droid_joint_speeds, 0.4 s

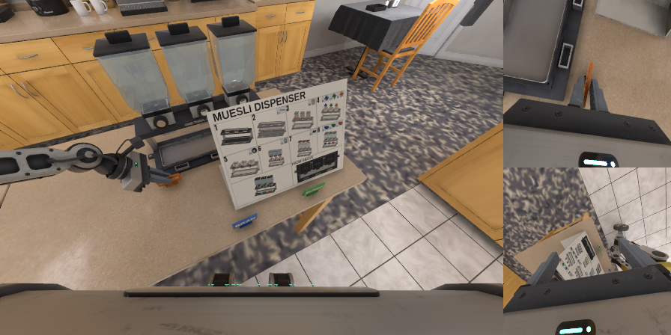R joints 131 55 -111 68 -74 111 89, 460 -420 1202, 0 0 -100, -98 -21 0, 110. L joints 83 74 -119 103 -65 29 -59, 404 279 822, 24 -52 -82, -91 -43 0, 12. Torso joints 429. Base. Head 0 54. Camera 113 0 1292, 58 0 -81, 0 -100 0

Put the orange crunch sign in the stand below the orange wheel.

[0.00, 0.00, 0.00, 0.00, 0.00, 0.00, 0.00, 0.00, 0.04, 0.03, 0.00, 0.03, -0.03, 0.04, 0.04, 1.00, 0.000, 0.000, 0.000, 0.000, 0.00, 0.00]
